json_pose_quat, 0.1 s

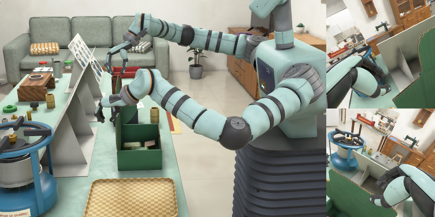R 658 -29 1100, 0 37 -93, 100 0 0, 22, tips 13 22 104, 18 56 106, 4 57 106. L 685 176 1004, 19 -37 -91, -98 -7 -18, 14, tips 13 -26 104, 17 -52 105, 3 -53 105. Base. Camera 591 1327 1468, -7 -93 -35, -100 7 0
{"right": {"position": [0.658, -0.029, 1.100], "rotation": [0.134, -0.693, -0.695, -0.135], "gripper": 0.022, "thumb": [0.013, 0.022, 0.104], "index": [0.018, 0.056, 0.106], "middle": [0.004, 0.057, 0.106]}, "left": {"position": [0.685, 0.176, 1.004], "rotation": [0.068, 0.703, -0.679, 0.202], "gripper": 0.014, "thumb": [0.013, -0.026, 0.104], "index": [0.017, -0.052, 0.105], "middle": [0.003, -0.053, 0.105]}, "base": [0.000, 0.000, 0.000]}

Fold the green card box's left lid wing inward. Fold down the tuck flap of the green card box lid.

{"right": {"position": [0.657, -0.019, 1.078], "rotation": [0.133, -0.696, -0.692, -0.135], "gripper": 0.013, "thumb": [0.013, 0.026, 0.104], "index": [0.018, 0.052, 0.105], "middle": [0.004, 0.052, 0.105]}, "left": {"position": [0.690, 0.168, 0.982], "rotation": [0.067, 0.699, -0.682, 0.205], "thumb": [0.013, -0.026, 0.105]}}
